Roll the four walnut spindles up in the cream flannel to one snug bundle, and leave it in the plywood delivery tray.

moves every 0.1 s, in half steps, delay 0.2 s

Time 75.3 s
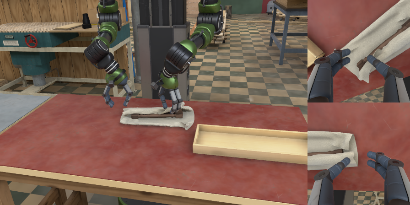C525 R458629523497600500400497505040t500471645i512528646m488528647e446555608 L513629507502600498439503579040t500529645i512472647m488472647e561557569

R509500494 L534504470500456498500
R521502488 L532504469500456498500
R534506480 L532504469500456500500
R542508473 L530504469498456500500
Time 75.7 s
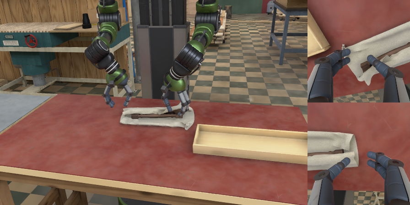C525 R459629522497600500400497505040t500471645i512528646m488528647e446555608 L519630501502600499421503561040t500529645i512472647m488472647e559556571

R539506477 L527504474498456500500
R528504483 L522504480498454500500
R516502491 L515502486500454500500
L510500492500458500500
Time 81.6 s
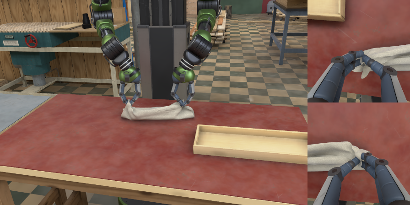C525 R470629524493597478400492497000t500496646i512504647m488504647e434551616 L529628516503597477403509524000t500514643i512504644m488503645e565542602

R503510527486492499500 L505514540486508501500
R503506517490494500500 L504510525490506500500
R502504509 L502504511
L501502504
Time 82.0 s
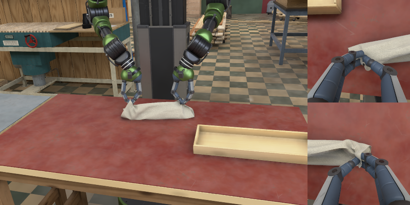C525 R471631530494594468401490491000t500496646i512504647m488504647e428547622 L529631525501594467405511529000t500514643i512504644m488503645e579535606

hold
hold
hold
hold
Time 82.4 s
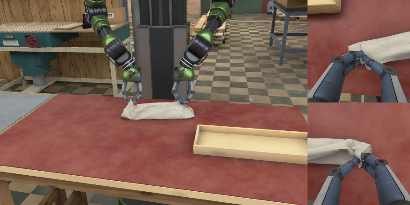C525 R471631531494594465401490490000t500496646i512504647m488504647e426546623 L529631526501594465405512530000t500514643i512504644m488503645e583534605

hold
L498500498
hold
hold
hold
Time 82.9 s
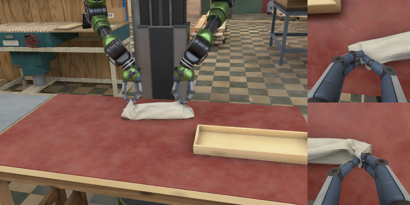C525 R471631532494594465401490490000t500496646i512504647m488504647e426546623 L529631526501594465405512530000t500514643i512504644m488503645e583534605

hold
R495502503499490504500
R492504509499478508500
R487508514500470512500
R487508516499468514500
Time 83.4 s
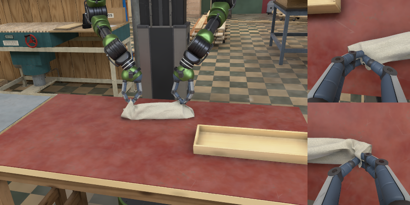C525 R471631532494593465401489489000t500496646i512504647m488504647e426546623 L529631526501594465405512530000t500514643i512504644m488503645e584534604

R489508514497466514500
R492506511498468512500
R495504505499478508500
hold
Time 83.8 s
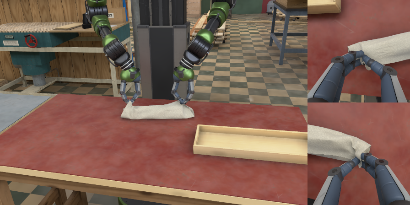C525 R469632534493593463406482471000t500496646i512503647m488504647e427546624 L529631526501594465405512530000t500514643i512504644m488503645e584534604

R500500500500496502500
hold
hold
hold
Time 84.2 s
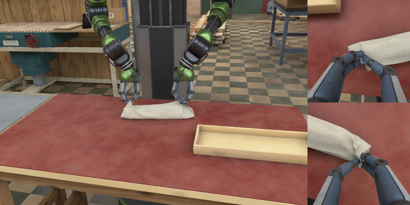C525 R469633535494592462410478463000t500496646i512503647m488504647e427546624 L529631526501594465405512530000t500514643i512504644m488503645e584534604

Rt500513493i500490495m500490495 Lt500492497i500502498m500505497
Rt500500497i500502498m500501497 Lt500499499i500491501m500493500
Rt500485499i500515499m500514499 Lt500507502i500478503m500479502
Rt500480501i500518500m500518500 Lt500511502i500475503m500476502
Rt500481502i500518501m500518501 Lm500480502
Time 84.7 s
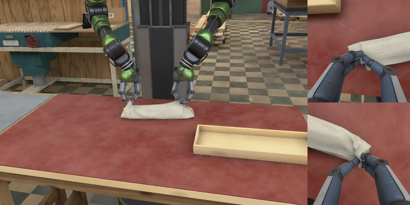C525 R469633535494592461410478462000t500496645i512504647m488505647e427546624 L529631526501594465405512530000t500514643i512502643m488502644e584534604

Rt500491501i500510501m500509501 Lt500505501
Ri500504500 Lm500496500
hold
hold
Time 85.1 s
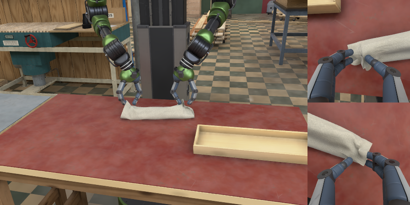C525 R469633535494592461410478462029t500476646i512522647m488523647e427546624 L529631526501594465405512530028t500524645i512478646m488478647e584534604

hold
hold
hold
R498500498
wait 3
R494498501 L498496500
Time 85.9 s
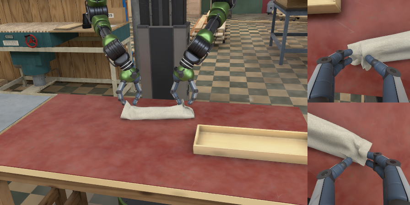C525 R469633535494592461410478462030t500476646i512523646m488523647e427546624 L529631526501594465405512530030t500524645i512477647m488477647e584534604

R485496505 L498490500500502500500
R472490509 L498482500502512500500
R462482509 L496476499506522499500
R453466503502494500500 L488472498508532499500
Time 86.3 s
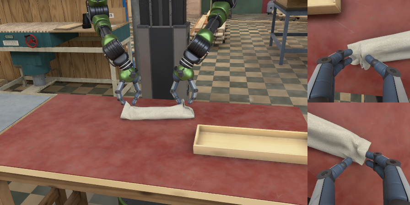C525 R467632535494592462410478462030t500476646i512523646m488523647e428546625 L529630526500594465406512531030t500524645i512477647m488477647e584534604

R446452496506488503500 L480472498511536498500
R440448483509480506500 L472480497511540496500
R432454473513472508500 L466488496511542496500
R425470468514468511500 L463496493511542496500
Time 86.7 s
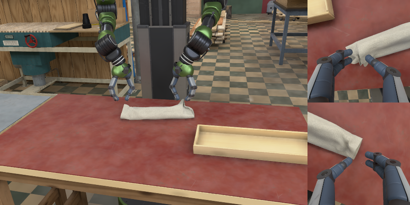C525 R459626536495593463412478458030t500476646i512523646m488523647e439544630 L527626526495595469413511548030t500524645i512477647m488477647e574535608

R416484468514468513500t500496500i500504500m500504500 L460500495511540496500t500504500i500496500m500495500
R412494470514468513500t500488500i500512500m500512500 L458502496511540494500t500513500i500487500m500487500
R410498469514466513500t500486500i500514500m500514500 L456502498511542494500t500520500i500480500m500479500
R410500469509468518500 L456504498509542494500t500522500i500477500m500477500
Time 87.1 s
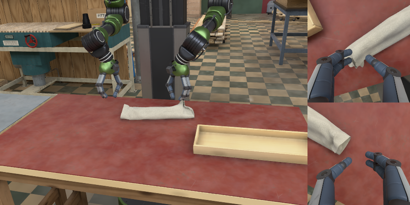C525 R447621531496595468422477442034t500473646i512525647m488525647e453549622 L521625526491597477427510568034t500526645i512475647m488475647e578540599

R412500470504468523500 L456504498509542494500m500484500
R414500470500468524500 L458504498510542492500
R416500470500468524500 L458502496508542491500
R423500474500468522500 L458502496508542491500
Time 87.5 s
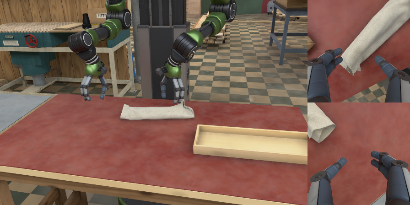C525 R431621526492595471437473427059t500461646i512537646m488537647e456554610 L513626525490598484446508584080t500549646i512452647m488452647e579547587

R435500478500470520500 L458502498506540491500
R450500483501478514500 L460504499506540491500
R465500490501488508500 L462504499506542491500
R479500494 L467502500506542489500
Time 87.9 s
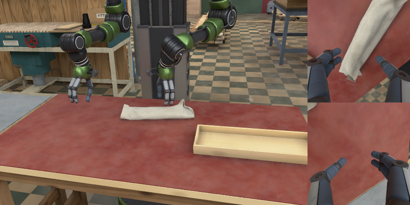C525 R419621521486594469455466417059t500461646i512538646m488537647e455556602 L506626525493599490469507595083t500550646i512450647m488450647e576552575

L474502499504542489500
L480500500502542488500
L487500502500540490500
L494500501499528494500
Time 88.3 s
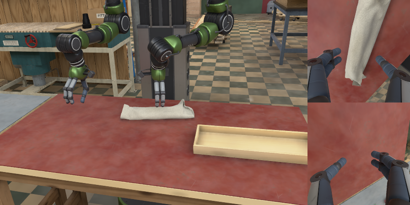C525 R415622520485594468459465416059t500461646i512538646m488537647e455557600 L501627525497600495493505600083t500550646i512450647m488450647e570556565

hold
hold
hold
hold
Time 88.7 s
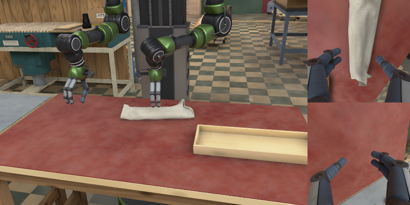C525 R415622520485594468459465416059t500461646i512538646m488537647e455557600 L499627525500600495509505599083t500550646i512450647m488450647e567557561

hold
hold
R502498502 L502498502
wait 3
L500512500t500498500i500503500m500503500
L500526500t500496500
L500544498t500498500m500502500
L500554498502500500500t500495500i500504500m500503500
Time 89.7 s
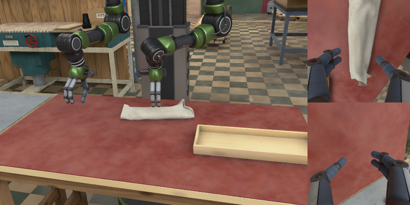C525 R415621520485594468459465416059t500461646i512538646m488537647e455557600 L499627525500600495509505599083t500550646i512450647m488451647e567557561

L500558498t500501500i500501500m500501500
L500554498t500501500
L500542498502500500500i500499500m500499500
L500530500t500496500i500504500m500504500
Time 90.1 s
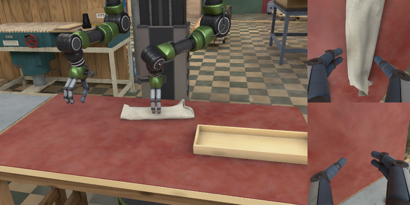C525 R415621520485594468459465416059t500461646i512538646m488537647e455557600 L499636524500600496509504600075t500546646i512454647m488454647e565558560

L500518500t500494500i500505500m500505500
L500512500t500496500i500503500m500503500
L500510500t500498500i500503500m500502500
L502508500t500495500i500505500m500505500
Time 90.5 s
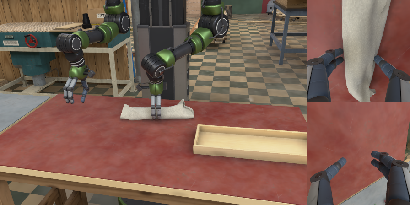C525 R415621520485594468459465416059t500461646i512538646m488537647e455557600 L499642524500600497509503600071t500545646i512456647m488456647e563558558

hold
Li500505500m500505500
L500504498t500495500
Lt500491500i500506500m500507500
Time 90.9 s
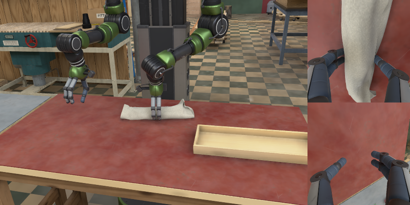C525 R415621520485594468459465416059t500461646i512538646m488537647e455557600 L499643524500600497509503600065t500543645i512461647m488461647e563558558

Lt500488500i500512500m500512500
Lt500501500i500512500m500512500
Li500513500m500513500
Lt500495500i500503499m500503499
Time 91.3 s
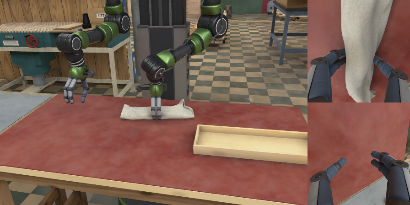C525 R415621520485594468459465416059t500461646i512538646m488537647e455557600 L499643524500600498509502600056t500540646i512466647m488467647e562558558

Lt500487499i500505498m500505498
Lt500481498i500509497m500509497
Lt500481497
L502504500m500511497
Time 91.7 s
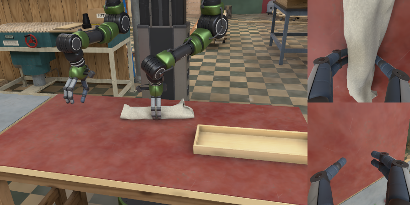C525 R415621520485594468459465416059t500461646i512538646m488537647e455557600 L499643524500600497509503600056t500543645i512469647m488469647e562558558

hold
Lt500483498
hold
hold
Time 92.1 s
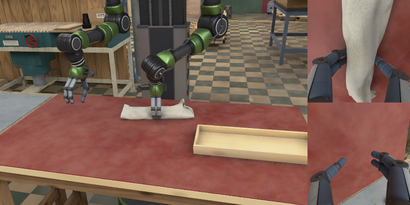C525 R415621520485594468459465416059t500461646i512538646m488537647e455557600 L499643524500600497509503600056t500541645i512468647m488468647e562558558

L502498498
L502494498
L502486500
L502480500
L502476502
L500474502
